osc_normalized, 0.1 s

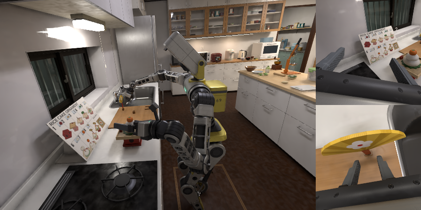R 638 -427 83, 48 2 -88, 4 -100 0, 41. L 399 413 316, 88 -46 -7, -45 -81 -37, 110. Base. Camera 236 965 622, 6 -92 -38, -100 -3 -7

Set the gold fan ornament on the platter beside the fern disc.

[0.037, 0.001, -0.008, 0.000, 0.000, 0.000, 0.25, 0.000, 0.000, 0.000, 0.000, 0.000, 0.000, -1.00, 0.000, 0.000, 0.000]
